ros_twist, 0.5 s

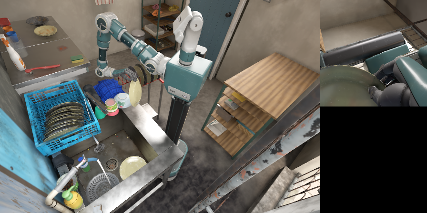R 67 -324 498, 10 87 -48, -60 44 66, 0, tips 17 58 119, 21 71 125, 4 67 124, -11 66 122, -27 67 109. Base. Camera 771 194 1251, -61 -26 -75, -48 87 9

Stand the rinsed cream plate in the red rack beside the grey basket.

twist: {linear: {x: -0.222, y: -0.184, z: -0.027}, angular: {x: -0.17, y: 0.01, z: 0.65}}
gripper: {position: 0.000}
thumb: {thumb_x: 0.000, thumb_y: 0.000, thumb_z: 0.000}
index: {index_x: 0.000, index_y: 0.000, index_z: 0.000}
middle: {middle_x: 0.000, middle_y: 0.000, middle_z: 0.000}
ring: {ring_x: -0.002, ring_y: -0.003, ring_z: 0.000}
little: {little_x: 0.000, little_y: 0.000, little_z: 0.000}
cmd_vel: {linear: {x: 0.000, y: 0.000}, angular: {z: 0.000}}
